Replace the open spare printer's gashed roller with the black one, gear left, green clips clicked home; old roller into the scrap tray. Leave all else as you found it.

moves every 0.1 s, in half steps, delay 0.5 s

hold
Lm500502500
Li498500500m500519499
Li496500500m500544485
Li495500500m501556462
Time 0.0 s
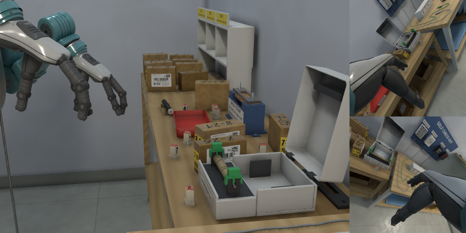C517 R451541407500600500595500470096t515488623i521606624m504606625e390508352 L451567492500600500404500530096t515512623i521394624m504394625e382555543

Li496500500m502543456
Lm502520467
hold
Lm500502493
Lm500500495
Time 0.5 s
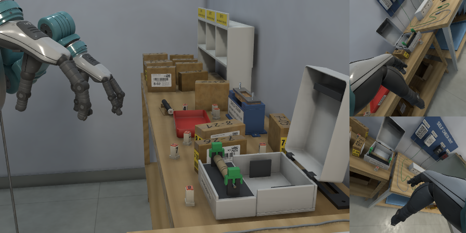C517 R451541407500600500595500470096t515488623i521606624m504606625e390508352 L451567492500600500404500530093t515512623i519394624m504414623e382555543

Rm500498500
Ri498500500m500481499
Ri496500500m500456485
Ri495500500m501444462
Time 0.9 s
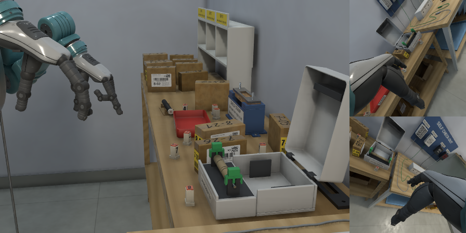C517 R451541407500600500595500470096t515488623i521606624m504606625e390508352 L451567492500600500404500530072t515512623i516395624m506456579e382555543

Ri496500500m502457456
Rm502480467
hold
Rm501498493
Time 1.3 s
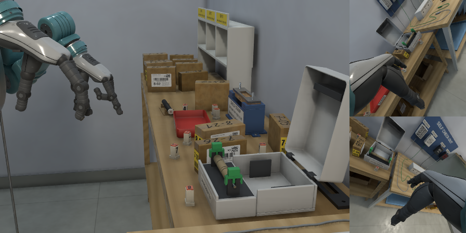C517 R451541407500600500595500470096t515488623i520606624m504596625e390508352 L451567492500600500404500530072t515512623i516395624m506456574e382555543

Rm500500495
B504500501
B514501503
B527502506
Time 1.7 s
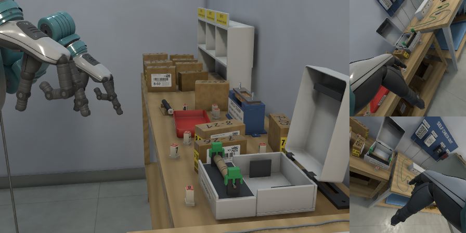C517 R451541407500600500595500470071t515488623i516605624m506544580e390508352 L451567492500600500404500530072t515512623i516395624m506456574e382555543

B540504509
B550505511
B557505512
B560505513
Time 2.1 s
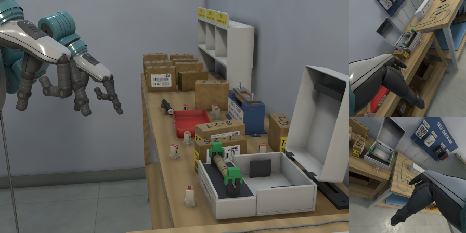C517 R452541407500600500596500471071t515488623i516605624m506544575e391508352 L452567492500600500404500529072t515512623i516395624m506456574e383555543

B560505513
B557505512
B550504511
B541504509
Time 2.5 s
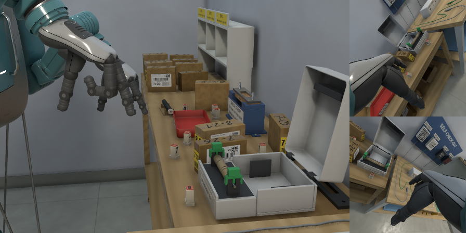C517 R472541406500600500596500473072t515488623i516605624m506544574e410508350 L470567491500600500404500527072t515512623i516395624m506456574e397555540

B529503506
B516501503
hold
hold
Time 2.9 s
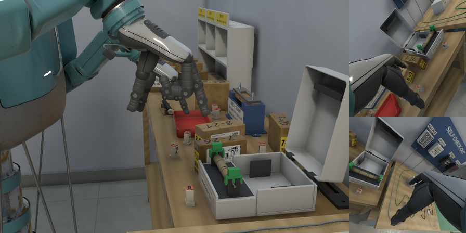C517 R500541405500600500597500477071t515488623i516605624m506544574e440508347 L495567491500600500403500523072t515512623i516395624m506456574e420555537

hold
hold
hold
hold
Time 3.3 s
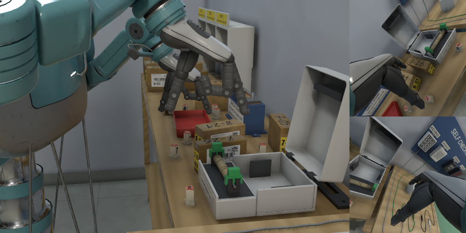C517 R512541405499600500598501479071t515488623i516605624m506544574e456508346 L505568491500600500402500521072t515512623i516395624m506456574e432555535

hold
hold
R506510513500496500500t500502501i500493502 L506498492500510500500t500498501i500507502
R510522528500492500500t500507501i500487501 L511492480500522500500t500493501i500513501
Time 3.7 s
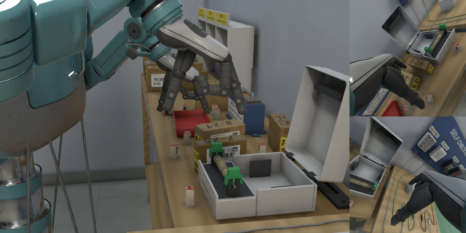C517 R511541405500600500598500479071t515488623i516605624m506544574e456508346 L504567490500600500402500521072t515512623i516395624m506456574e432555535

R518540549500486500500t500512501i500484501 L519488465500538500500t500488501i500516501
R525552566500480500500t500513501i500488500 L526484453500552500500t500487501i500512500
R531562576500476500500t500511501i500489500 L532480445500560500500t500489501i500511500
R532566580500474500500i500487500 L533478442498564501500i500513500
R530568581500476500500t500503498i500488500e525526555 L533482442498566501500t500497498i500512500
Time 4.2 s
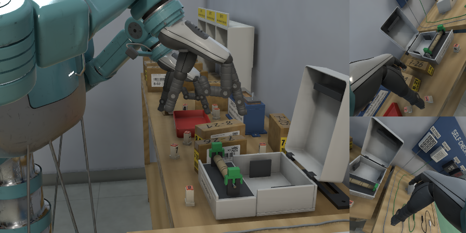C517 R512543407500600500598500480069t515488623i516602625m506544574e456509346 L505567489500600500403500526069t515512623i516398625m506456574e433555535

R529566577501476498500t500507499i500488500e523522556 L533486440498566501500t500493499i500512500
R526562567501480498500t500509499i500495500e517522549 L533500440498564501500t500491499i500512500
R522558554502484499500t500511500i500495500e510520543 L531514443500562500500t500489500i500505500
R514544533502490499500t500511500 L529526450500554500500t500489500i500505500
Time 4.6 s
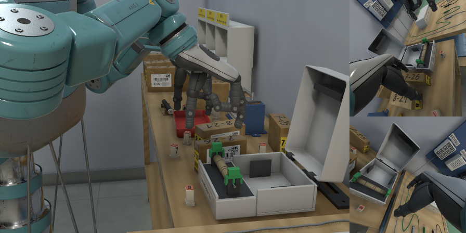C517 R518554421499600500600501495045t515503626i516585625m506544574e461514355 L511563479500600501420500560046t515497626i516415625m506456574e446554536

R504528515t500511500 L524530460498546499500t500489500
R501514504499498498500t501512498i501486497m500500499 L513528473498530499500t500489500
Rt499500500i499500500m500499500 L507522488500514500500t500496499i500507498
Rt499500500i499500500m500500501 L503514497t502480494i503523492m500500498
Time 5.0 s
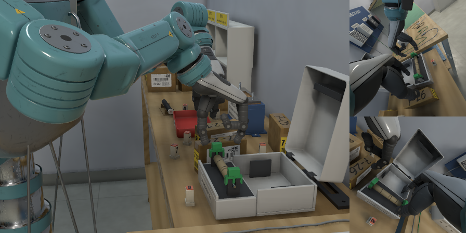C517 R524568436500600500599501511032t515511624i516573625m506544574e466519367 L518562467500600501457499590031t515489624i516430626m506456574e464549534

Rt499499501i499507501m500500501 Lt499498500i499500500m500500501
Lt500491499i500505499m500500499
Lt501482494i502512495m500500497
L500500500t500504502i499492502m500500501
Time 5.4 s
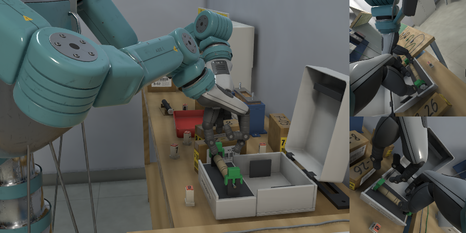C517 R525573440500600500599500515015t516524624i516565624m506544574e466522371 L522568459500600500485500599017t515477624i516433626m506456574e473545529

Lm500500501
Lt499512503
Li499494501
R500502500 L500502500
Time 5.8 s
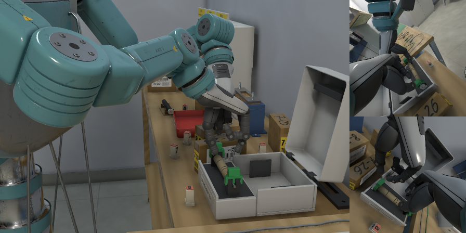C517 R525573440500600500599500515019t515523624i515570625m506544575e466522371 L522569459500600500486500599003t516468623i516442623m506456574e473545528

R498510501 L499508498
R499520502 L499516498
R499532504 L499526498
R499540504t500504500i500498500 L500534500498500499500t500498500i500503500
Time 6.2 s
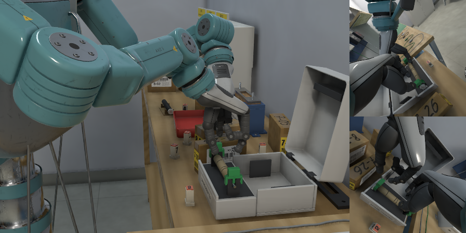C517 R525573440500600500599500515018t515523624i515570625m506544575e466522371 L522569459500600500485500599011t515472624i515435625m506456574e473545528

R499540502t500506500i500496500 L500534500t500496500i500505500
R498532501t500506500i500496500 L500526500i500505500
R498520501502500501500t500505500i500496500 L499516498t500496500i500505500
R500510500t500504500i500496500 Lt500497500i501505500
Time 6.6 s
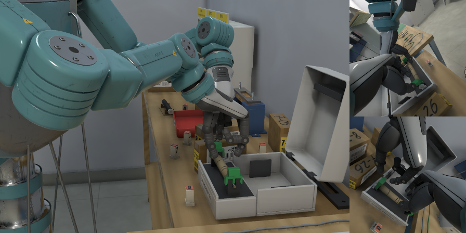C517 R525576440500600500599500515018t515523624i515570625m506544575e466523371 L522571459500600500485500599012t515472624i515434625m506456574e473546528

R500504500500500500500t500504500i500496500 L500502500t500497500i501505500
Rt500504500i500496500 Lt500497500i501506500
Rt500505500i500495500 Lt500501500i500503500
Rt500499500i500495500 Lt501489497i502513495m500500499
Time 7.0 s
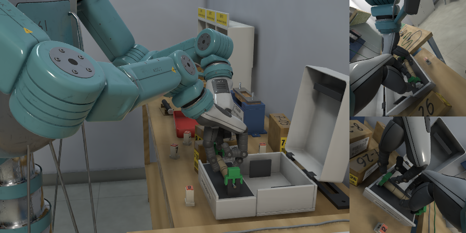C517 R525583441500600500599500515012t515528624i515567625m506543575e464526373 L522577459500600499485501599007t515470624i515438626m506456574e470547529

Rt501506498i501494498m500500499 Lt503476490i505525487m500500497
Rt502520493i503482493m500500497 Lt504466484i507533481
R500500500t504533485i506471486 Lm500500497
Rt504535483i506469484m500500497 Lm500500497
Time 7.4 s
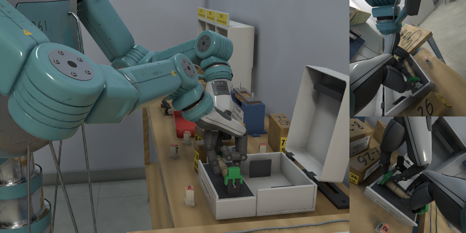C517 R524584441500600500599500515006t515532625i516563625m506543575e464527373 L522578458500600499485501599002t515467624i516443626m506456574e470547529

Rt504535483i506468483m500500497 Lm500500497
R500508500m500500497 Lm500500497
R500516500i506468483m500500497
R500522500m500500497 L500498500m500500497
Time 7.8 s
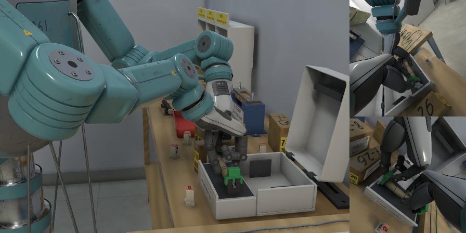C517 R524584441500600500599500515003t515534624i516560625m506544573e464527373 L522578458500600499485501599000t516465624i516445625m506456571e470547528

R500528500 L500494500
Rm500500497 L500488500
R498528499 L500482500i507533481m500500497
Rm500500497 L502482501
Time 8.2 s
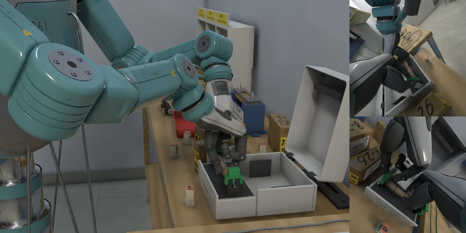C517 R524584441500600500599500515002t515535624i516560625m506544570e464527373 L522578458500600499485501599000t516465624i516445625m506456568e470547529

R498526499 L504486501t504471486i506530483
R498520499 L504482501t503477490i505525488m500499498e504500493
R498512499i506469484m500501498 L502480499t503481493i504521491m500499499
R498504499 L502480499t502483494i503518492
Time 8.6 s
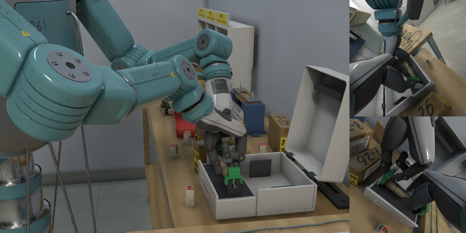C517 R525585441501600501599499515002t515534624i516559624m506544566e463527374 L522577458501600499485501599000t515465623i516444625m506456566e470547529

R500498500e504492499 L502484499t502485495i503516493
R500498500 L500490500t502487496i503515494
hold
L500500500t502483494i503517493
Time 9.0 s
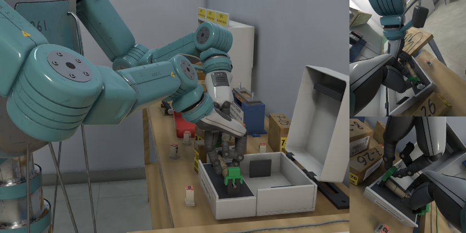C517 R525585441501600501599499515002t515534624i516559624m506544564e464527374 L522573459500600499485501599000t515465623i516444625m506455563e471547528

Lt502480493i503519492
Rt503526489i505475489 L502500499500498500500t502481493
Rt501509497i501491497 L508502498500492500500t502483494i503517493
R500498500t500499500i500501500 L519504494500484500500t502485495i503516494
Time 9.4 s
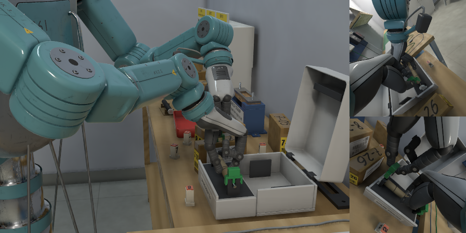C517 R525584441500600500599500515002t515535624i516560625m506545563e464526373 L522570458500600499485501599001t515466624i517444625m507455563e472546528

Rt500499500i500501500 L538508489500468500500t502486495i502515494
Rt500499500i500502500 L555510482500452500500t502487496i499514494
Rt500498500i500502500 L565512479500442500500t503488496
R500498500t500493500i500505500m500500502 L569514478500440500500i501513495e518494468
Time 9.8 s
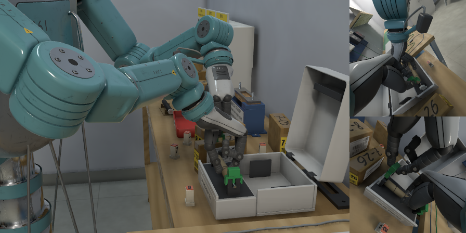C517 R525584441500600500599500515002t515535624i516560625m506545563e464526373 L522570458500600499485501599001t515465624i516444625m507455563e472546528

R500490500t500490500i500509500 L567522474500442500500e527484480
R499480498t500497500i500503500m500499507 L562536471500448500500t502488496i502512495e530482481
R500468492500492500500i500499500m500500506 L550550473499460498500e526484482
R503460482500482500500m500500506 L537560477499470498500e519486486
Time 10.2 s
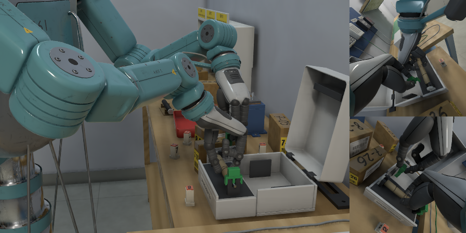C517 R525584441500600500599500515006t515532624i515562625m506545563e464526373 L530572456500600500463500593001t515465624i517444626m507455563e472547524

R507458473500466500500 L521560488498482499500e513490494
R506464463500452500500m500500502 L509554495e503496497
R507470452500444500500m500500502 L504542499500498500500e497502497
R508472450501440502500 L499528498
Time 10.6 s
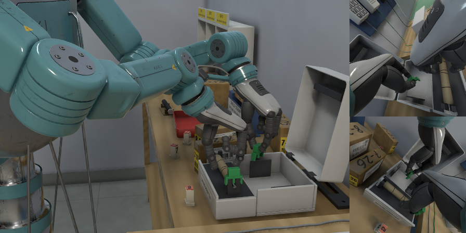C517 R524581440500600500599500515016t515525624i515569625m507544567e465525373 L545578450499600500427500568001t516466624i516444625m507455563e477544517

R508472450501440502500m500500502 L500516500
R509472454500444500500 L500508500
R506478465500458500500 L500504500
R504486478502472499500m500499501
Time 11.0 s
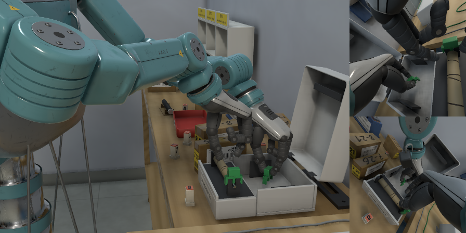C517 R525573434500600500591500542013t515527624i516566625m507544571e465518363 L549590448499600499420500560001t516466624i516444625m507455563e480542516

R502494491
R499500498500496500500
Lt501489497i502512496
hold
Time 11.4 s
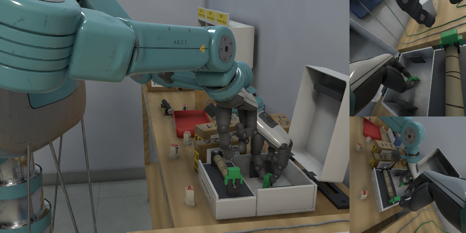C517 R527567424500600500566500575013t515527624i516566625m507544573e464508354 L549593447499600499420500559001t516466624i516444625m507455563e480542515

R500500500
hold
R500500500500496500500 Lt501494498i501506498
R499500502500488500500 Lt500500499i500500499
R499502504500476500500 Lt500501500i500499500
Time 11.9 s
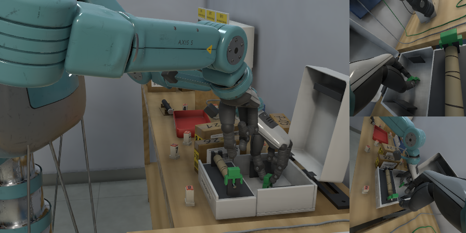C517 R528566422500600501560499580012t515527624i516566625m507543574e463506352 L549593447499600499420500559001t516466624i516444625m507455563e480542515

R500502506498462501500 Lt500502500i500498500
R498502509500450500500 Lt500502500i500498500
R498500509500444500500 L500498500t500503500i499497500
R498502509500442500500 L500494500t500505500i499493500m500500502
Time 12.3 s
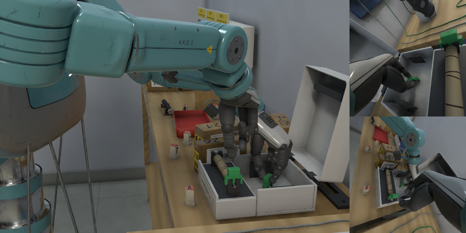C517 R528566422500600501559499581012t515527624i516566625m507543574e463506352 L549593447499600499420500559001t515466624i516444625m507455563e480542515

R498502509500442500500 L500484500t500509500i499489500
R498504509500450500500 L500466500t500506500m500501507
R500510506500462500500 L500440500m500503506
R501512504500476500500 L494426500500494500500m500501507
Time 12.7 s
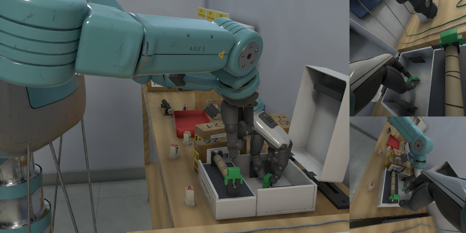C517 R527566423500600500536500593012t515527624i516566625m507543574e466507356 L549593447499600499419500559005t515468624i516442625m507455563e480542515

R501514502500488500500 L480428497500482500500m500499504e507492510
R500512500 L461446495500466500500m500499504e500500508
L444466493500450500500e492506500
L433482491501440502500e479518479
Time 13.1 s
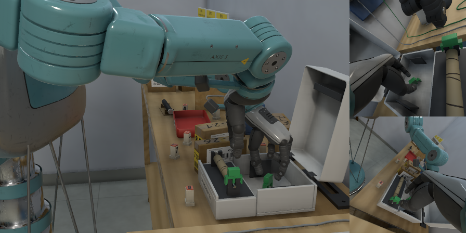C517 R527566425500600501497499600012t515527624i516566625m507543574e471508365 L549589448499600499419500559017t515476624i515432625m507455565e480542515

L428484490500434500500e466524456
L431488491502436499500e461524447
L440494493502444501500
L457504494502460501500
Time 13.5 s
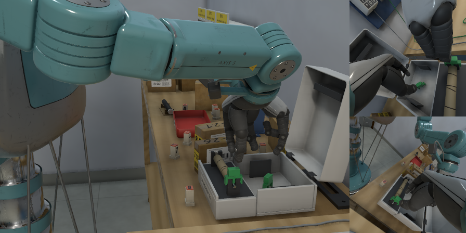C517 R527569426499600501485499599012t515527624i516566625m507543574e473509370 L545575447500600499412501548018t515476624i515430625m507456572e481541517

L476512495501480502500
L491512498500492500500
L498508501
L500504500
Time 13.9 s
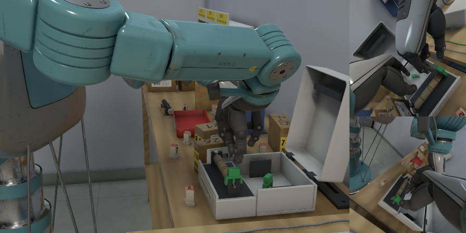C517 R527569426499600501485499599012t515527624i516566625m507543574e473509370 L530571445501600499400501505018t515476624i515430625m507456574e475545511

hold
hold
hold
R500508500498500499500 L500510500
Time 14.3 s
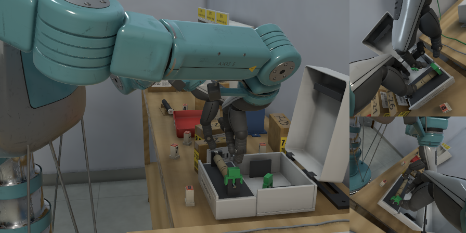C517 R527569426500600501485499599012t515527624i516566625m507543574e473509370 L524573445500600499401500485018t515476624i515430625m507456574e471547505

R500516500 L499520498501500502500
R499528502 L501534496
R499534502t500503500i499498500e500508508 L501540496t500498500i500503500
R498534501t500505500i500496500 L499540498502502499500t500496500i500505500
R500526500t500505500 L500532500
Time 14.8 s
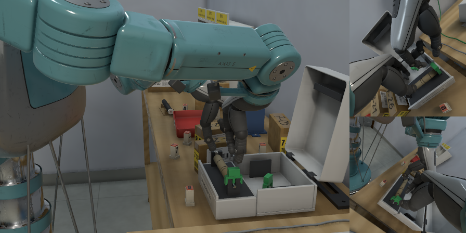C517 R527569426500600501485499599012t515527624i516566625m507543574e473509370 L524573445501600499401500485018t515476624i515430625m507456574e471547505

R500516500t500505500i500495500 L500520500500500500500t500497500i500505500
R500508500t500505500i500496500 L500510500t500497500i500505500
Rt500504500i500496500 Li500505500
Rt500504500i501495500 Lt500497500i501505500
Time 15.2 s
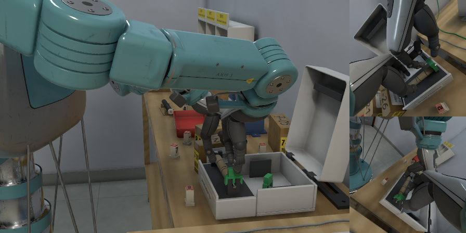C517 R527575426500600500485500599011t515528624i515565625m507543574e473511371 L524581444500600500401500485017t515476624i515431625m507456574e469548505

Rt500505498i501495498 Lt500497500i501505500
Rt502518493i503482493m500500498 Lt500497501i500501500
Rt504530485i506471485m500500497 Lt500501500i500502499
Rt504533483i506468482 Lt501489497i502514495m500500499
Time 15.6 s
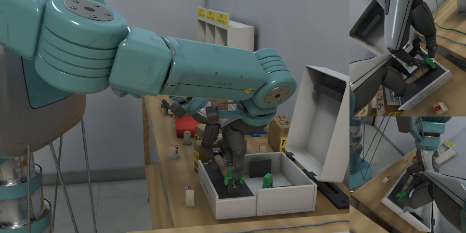C517 R527578426500600500485500599002t515534625i516560625m507543574e473513373 L524584444500600500401500486010t515472624i515437625m507456574e468549506

Ri507468482m500500497 Lt503476490i505526488m500500497
Rm500500497 Lt504466484i507534482
Rm500500497 L498500499i507532483m500500497
Rm500500497 Lm500500497
